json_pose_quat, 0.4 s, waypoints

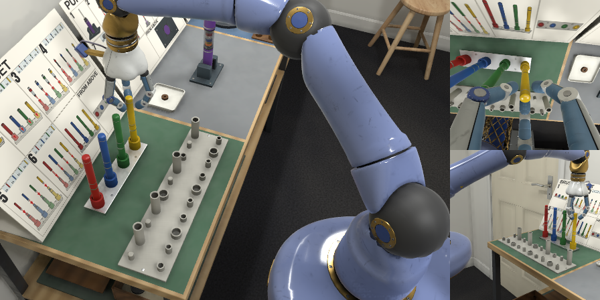R 622 -184 160, 0 0 -100, -40 -92 0, 24, tips 0 -20 146, 18 10 147, -17 9 146. Base. Camera 257 420 801, 15 -64 -75, -95 -31 7
{"arm": {"position": [0.622, -0.184, 0.160], "rotation": [0.000, 0.979, -0.206, 0.000], "gripper": 0.024, "thumb": [0.000, -0.020, 0.146], "index": [0.018, 0.010, 0.147], "middle": [-0.017, 0.009, 0.146]}, "base": [0.000, 0.000, 0.000]}

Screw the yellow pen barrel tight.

{"arm": {"position": [0.623, -0.185, 0.161], "rotation": [0.000, 0.994, 0.114, 0.001], "gripper": 0.025, "thumb": [0.000, -0.021, 0.146], "middle": [-0.018, 0.010, 0.146]}}
